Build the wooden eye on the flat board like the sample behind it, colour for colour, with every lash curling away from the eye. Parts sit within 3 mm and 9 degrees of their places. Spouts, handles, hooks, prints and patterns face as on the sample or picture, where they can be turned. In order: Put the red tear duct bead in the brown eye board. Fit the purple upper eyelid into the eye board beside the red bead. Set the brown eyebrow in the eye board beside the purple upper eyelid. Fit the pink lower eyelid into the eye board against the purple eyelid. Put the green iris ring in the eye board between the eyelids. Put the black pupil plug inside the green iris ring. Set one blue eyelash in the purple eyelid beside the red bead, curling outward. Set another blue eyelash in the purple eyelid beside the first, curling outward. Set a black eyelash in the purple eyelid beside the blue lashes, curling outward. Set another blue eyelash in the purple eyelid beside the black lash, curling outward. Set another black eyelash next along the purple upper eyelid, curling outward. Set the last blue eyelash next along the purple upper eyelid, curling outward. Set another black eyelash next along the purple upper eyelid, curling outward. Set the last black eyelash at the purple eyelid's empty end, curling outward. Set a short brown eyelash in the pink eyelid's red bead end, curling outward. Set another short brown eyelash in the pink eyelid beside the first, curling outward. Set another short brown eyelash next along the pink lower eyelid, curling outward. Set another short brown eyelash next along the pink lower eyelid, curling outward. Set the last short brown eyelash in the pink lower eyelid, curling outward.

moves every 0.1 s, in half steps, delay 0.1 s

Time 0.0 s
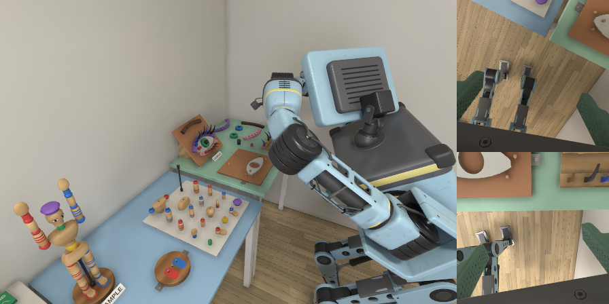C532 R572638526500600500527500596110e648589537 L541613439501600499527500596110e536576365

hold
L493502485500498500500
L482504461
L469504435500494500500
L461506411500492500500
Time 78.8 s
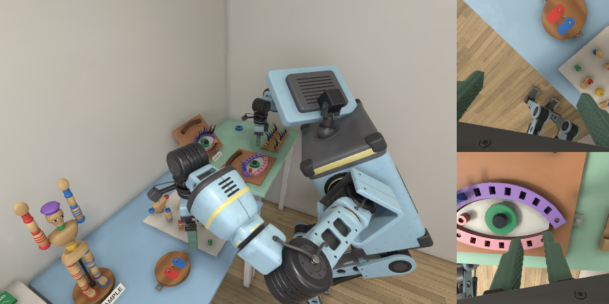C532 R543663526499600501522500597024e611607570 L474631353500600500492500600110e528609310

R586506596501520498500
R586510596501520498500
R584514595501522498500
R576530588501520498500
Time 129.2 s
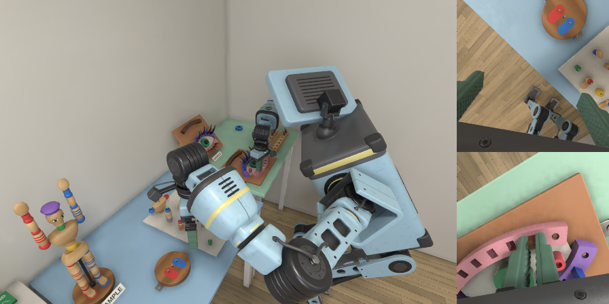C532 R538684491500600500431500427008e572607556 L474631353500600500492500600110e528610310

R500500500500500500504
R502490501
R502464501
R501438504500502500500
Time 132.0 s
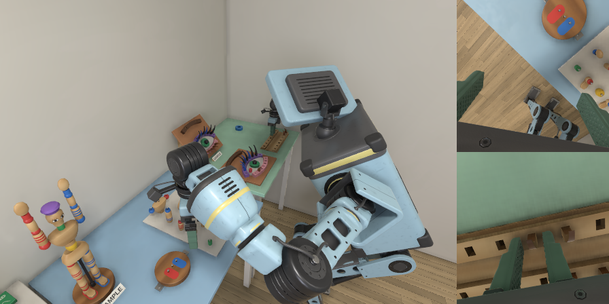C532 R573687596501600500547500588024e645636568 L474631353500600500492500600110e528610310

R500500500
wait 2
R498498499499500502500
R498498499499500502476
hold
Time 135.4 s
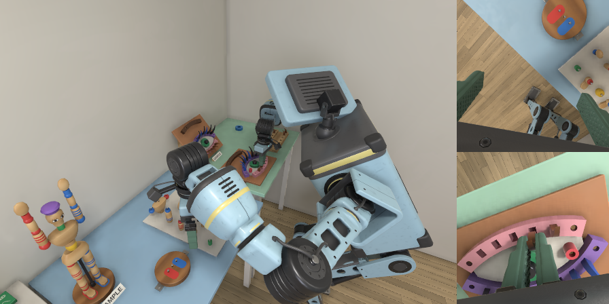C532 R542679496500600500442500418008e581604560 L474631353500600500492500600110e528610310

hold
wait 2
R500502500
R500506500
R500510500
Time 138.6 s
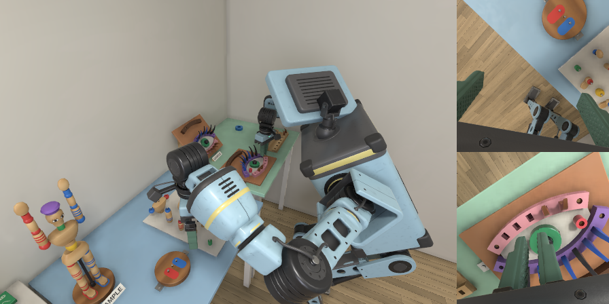C532 R546666508499600500419499441013e597603566 L474631353500600500492500600110e528610310

R539496612500588500500
R538504614501590498500
R538508616501592498500
R538510616503592499500
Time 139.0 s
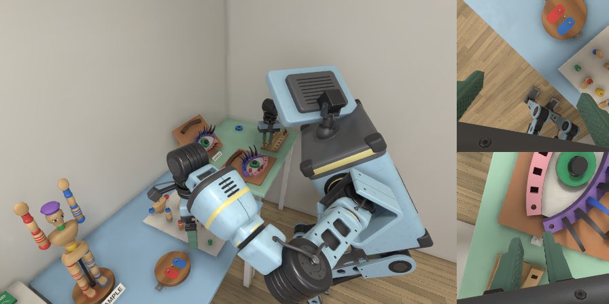C532 R554666533499600499400499506024e621615572 L474631353500600500492500600110e528610310

R538510616503592499500
R538508616500592500500
R538508616500590500500
R539508616503590499500
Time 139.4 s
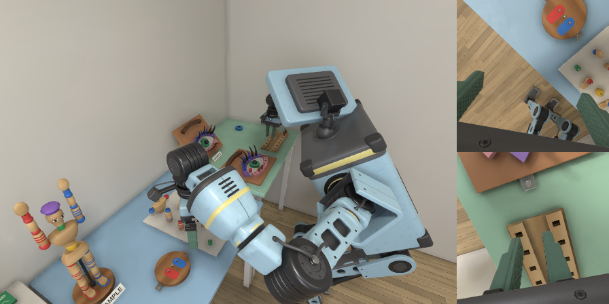C532 R562668557499600499427500568024e637629571 L474631353500600500492500600110e528610310

R538508616503592499500e539532490
R538508616501592498500
R539510616501592498500
R538514616503590499500
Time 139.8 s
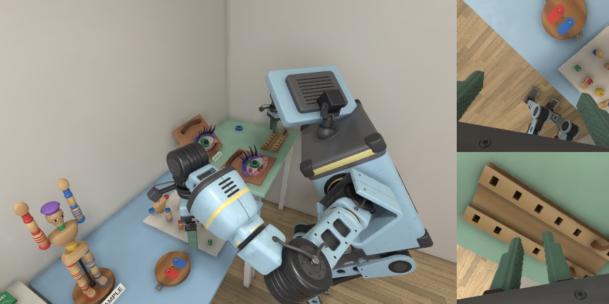C532 R571670582500600499487501599024e644636569 L474631353500600500492500600110e528610310

R536524613503588499500
R529542596503574499500
R521560570503556499500
R513564544503534499500
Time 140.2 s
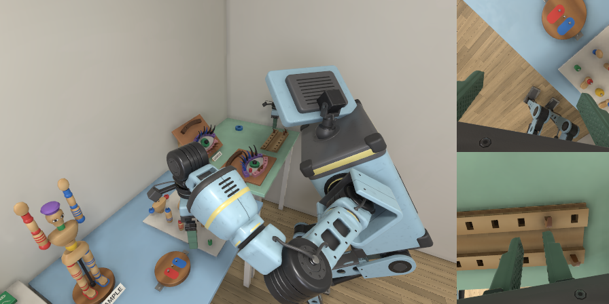C532 R577678602500600499541501591024e645637568 L474631353500600500492500600110e528610310

R506558519
R501538504
hold
hold
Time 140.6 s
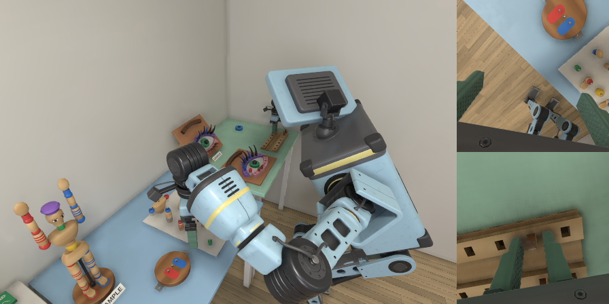C532 R578687605500600500547500589024e645638568 L474631353500600500492500600110e528610310

R500500500502500501476
R500500500
R500500500500500500500
hold
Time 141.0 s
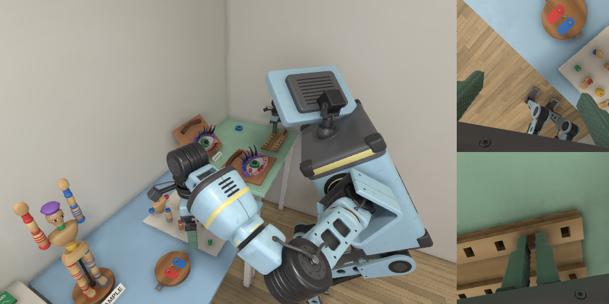C532 R578687605500600500547499588008e645638568 L474631353500600500492500600110e528610310

hold
R500484500
R500460500
R494442485500486500500
R487438462501466498500
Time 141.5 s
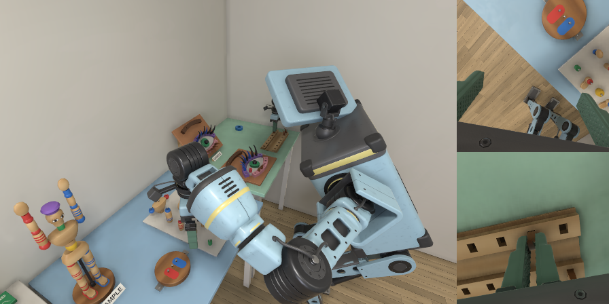C532 R578681604500600501545500589008e645638568 L474631353500600500492500600110e528610310

R480450439501446498500
R473468417498428499500e499488502
R470486406498418499500
R471498404500416500500
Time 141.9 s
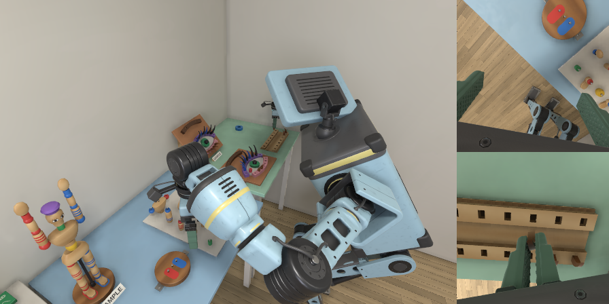C532 R573672589501600501501499600008e644636568 L474631353500600500492500600110e528610310

R469502403500416500500
R469502403498414499500
R469504403498414499500
R467504403498416499500
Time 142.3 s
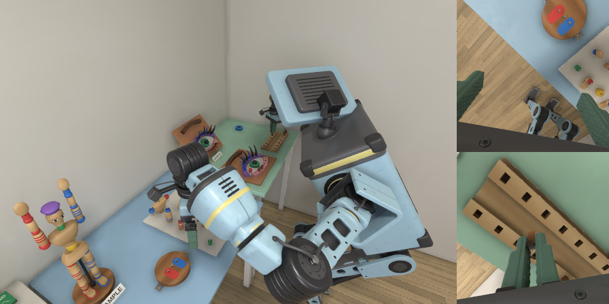C532 R566672568500600501440499580008e641633570 L474631353500600500492500600110e528610310

R467504403498416499500
R469502403499414502500
R469502403499414502500
R469502403500416500500
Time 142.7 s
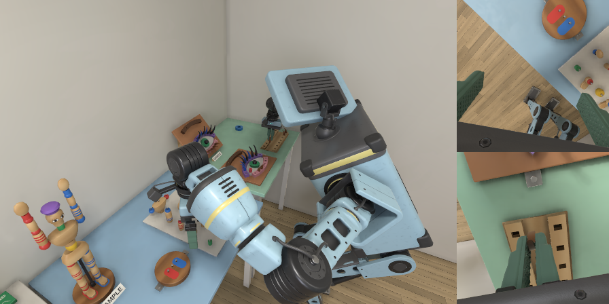C532 R560673547499600501404499527008e630624572 L474631353500600500492500600110e528610310

R467504403498416499500
R467504403498416499500e417448498
R468504401500416500500
R468506401500414500500
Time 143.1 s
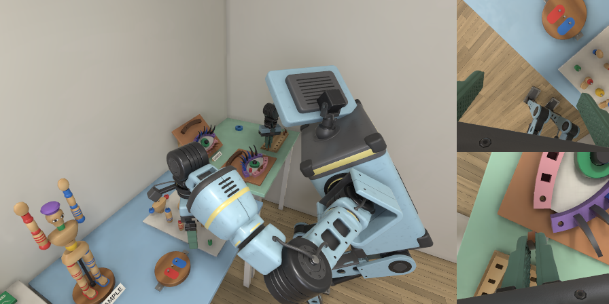C532 R553673525500600501407500464008e611611571 L474631353500600500492500600110e528610310

R469508408498418499500
R469514414497426501500e407472469
R476520433497442501500e423490472
R485524457497464501500
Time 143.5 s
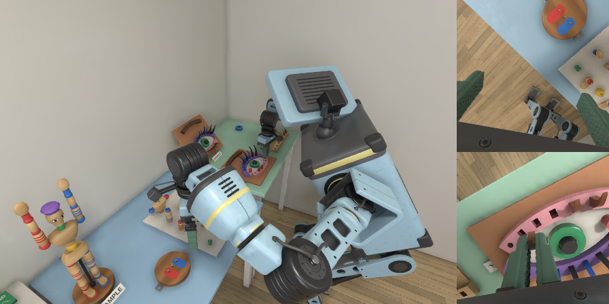C532 R547676506500600500443500418008e591604565 L474631353500600500492500600110e528610310

R492518479499482502500
R496510492
R498502499500500500500
hold
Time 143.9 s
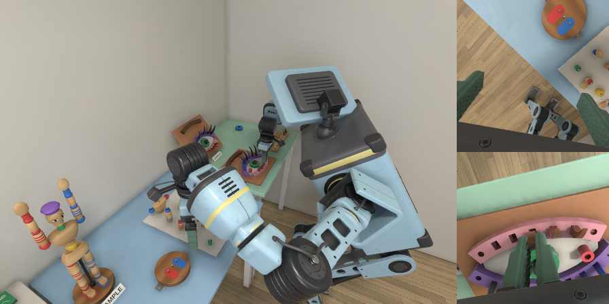C532 R546679502499600500454499411008e588604564 L474631353500600500492500600110e528610310

hold
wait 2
R499504502
R499508502
R499510502
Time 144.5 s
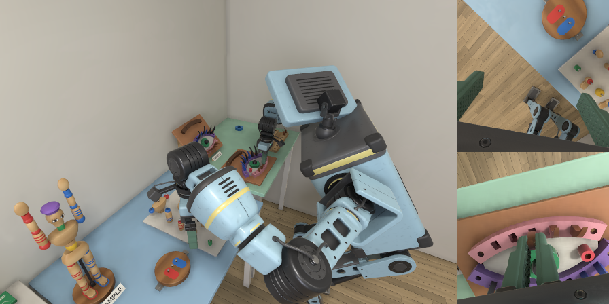C532 R545680502499600500454499411008e588605564 L474631353500600500492500600110e528610310

R500510500
R498510499
R500512500
R500512500
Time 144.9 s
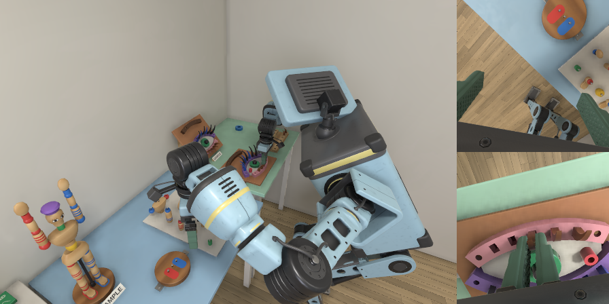C532 R545682502499600500454499411008e587605564 L474631353500600500492500600110e528610310

R500512500
R500514500
R499514502
R499512502
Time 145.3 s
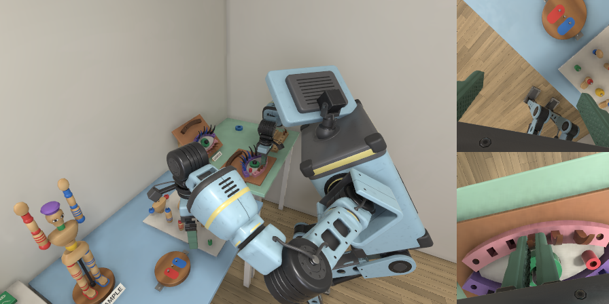C532 R545684502499600500453499411008e586606564 L474631353500600500492500600110e528610310

R500500500
hold
hold
hold
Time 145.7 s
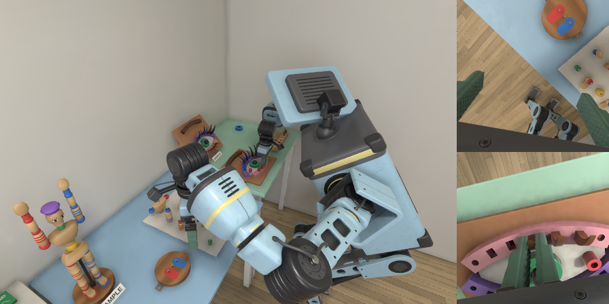C532 R545684502499600500453499411008e586606564 L474631353500600500492500600110e528610310

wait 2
R500500500500500500510
R500500500500500500504
R500494500
R500472500
R501446503500502500500
R505428510500510500500
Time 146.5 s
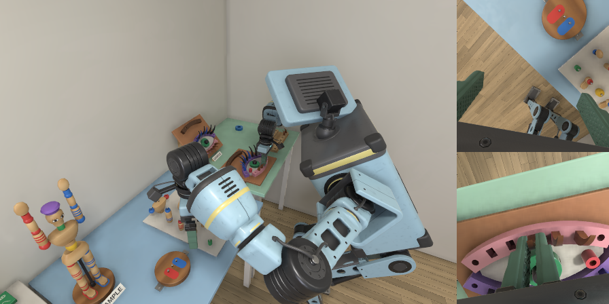C532 R545680502499600500453499412012e588603564 L474631353500600500492500600110e528610310

R511426523500524500500
R525444551500548500500
R537466573500568500512e594528533
R543486586498580499500e603554534
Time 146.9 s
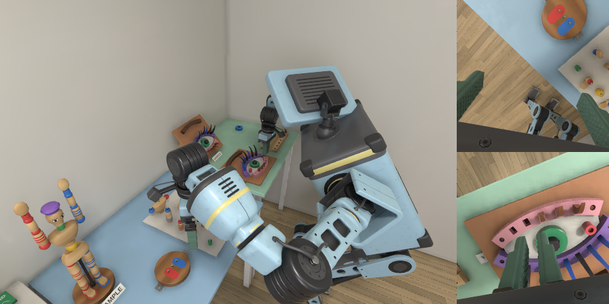C532 R549666510499600500432499427012e604603568 L474631353500600500492500600110e528610310

R546500589498584499500
R548506592501586498500
R548510592501586498500
R546510591501586498500
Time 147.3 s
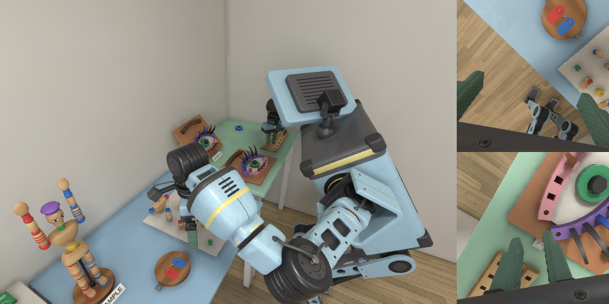C532 R559665529499600499402499482024e627619572 L474631353500600500492500600110e528610310

R546510591501588498500
R546510591503588499500
R548510592503586499500
R547510594501586498500e556556478
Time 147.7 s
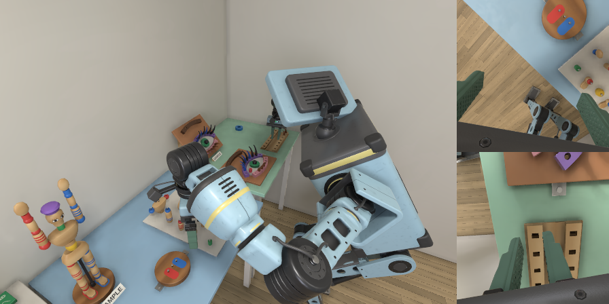C532 R569667549499600500411500546024e642636569 L474631353500600500492500600110e528610310

R545510593500588500500e545544477
R546510591503588499500e545526479
R548510592503586499500e544504481
R547510594501586498500e537490485
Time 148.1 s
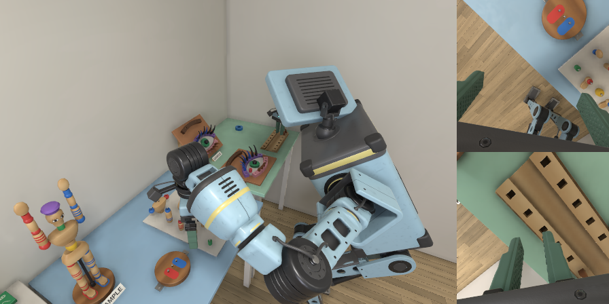C532 R579669569500600500458500591024e653642564 L474631353500600500492500600110e528610310

R545512593501586498500e527492488
R544520588503584499500e527490488
R542532583502578501500e523494489
R533550566502562501500e516502490
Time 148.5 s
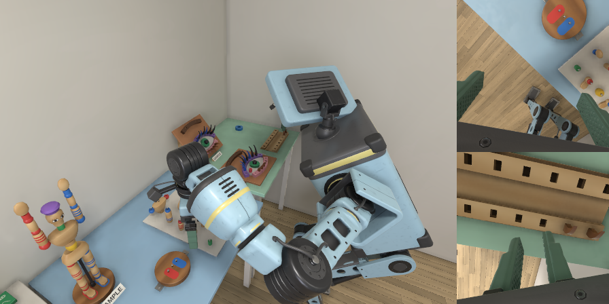C532 R589673588500600500521500598024e659640562 L474631353500600500492500600110e528610310

R521562545503542499500e513504492
R510558522503520499500
R502544507500506500500
R500524500
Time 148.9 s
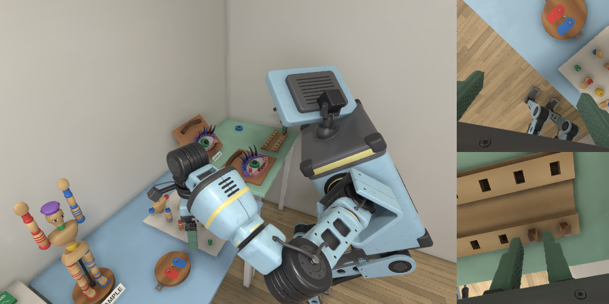C532 R593684597500600500546500589024e660641561 L474631353500600500492500600110e528610310

R500506500
hold
hold
R500498500
R501496498502500501476
